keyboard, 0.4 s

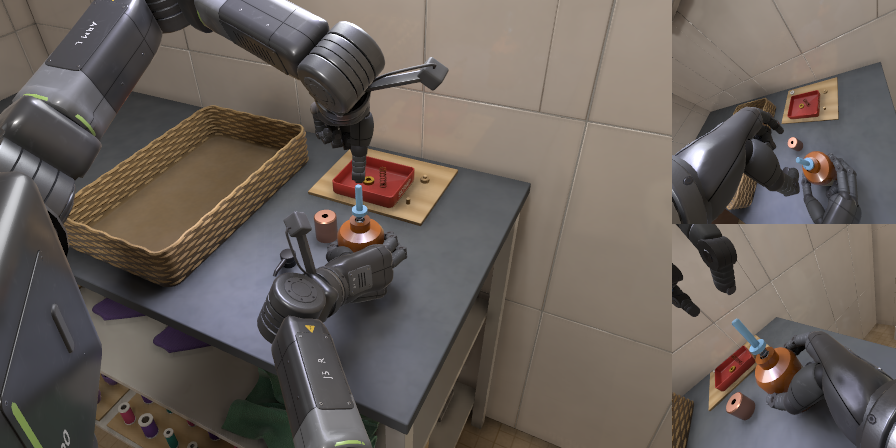R -1 578 664, -8 42 91, 100 0 8, 64, tips 16 8 124, 24 87 125, 6 88 125, -10 43 56, -22 42 51. L 0 434 677, 1 100 4, 5 4 -100, 41, tips 15 -9 117, 15 -88 124, 7 -43 75, -10 -40 66, -22 -39 59. Base. Camera 1472, -4 63 78, 100 7 0

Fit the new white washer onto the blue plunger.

R> x15 L> d2 f12 w83 i1 q9 l4 x16 thumb 2 -4 -3 index 1 8 -9
